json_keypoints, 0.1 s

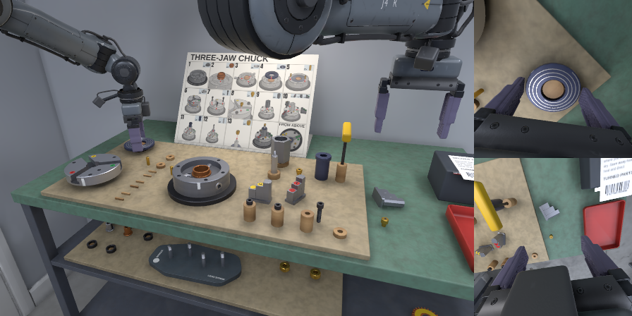R 300 -400 186, 0 0 -100, 0 -100 0, 94. L 407 290 36, 0 0 -100, 85 52 0, 94. Base. Camera -302 -285 382, 85 31 -43, 33 -94 -2
{"right": {"points": [299.6, -400.2, 306.0, 299.6, -343.2, 186.0, 299.6, -457.2, 186.0]}, "left": {"points": [406.6, 290.9, 156.4, 455.6, 319.9, 36.4, 358.2, 260.8, 36.4]}, "base": [0.0, 0.0, 0.000]}

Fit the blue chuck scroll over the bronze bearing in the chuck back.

{"left": {"points": [406.4, 290.9, 156.4, 438.5, 309.6, 36.5, 375.2, 271.2, 36.4]}, "base": [0.0, 0.1, 0.000]}
